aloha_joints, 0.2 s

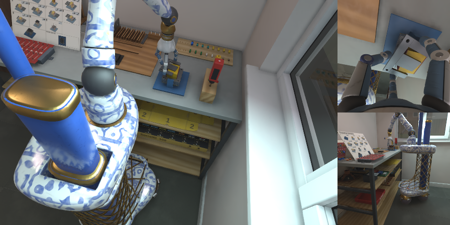R joints -15 33 -44 113 32 46 57, 455 -144 959, 1 0 -100, -23 -97 0, 86, tips 0 -14 146, 63 32 148, -62 31 148. Torso joints 584. Base. Camera -395 -291 1628, 62 6 -78, 22 -97 10
[-0.267, 0.576, -0.769, 1.979, 0.557, 0.799, 0.986, 0.61, 0.000, -0.014, 0.146, 0.063, 0.032, 0.148, -0.062, 0.031, 0.148, 0.584, 0.000, 0.000, 0.000]

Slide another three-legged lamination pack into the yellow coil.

[-0.274, 0.569, -0.773, 1.981, 0.551, 0.803, 0.989, 0.50, 0.000, -0.014, 0.146, 0.046, 0.029, 0.150, -0.043, 0.029, 0.150, 0.584, 0.000, 0.000, 0.000]
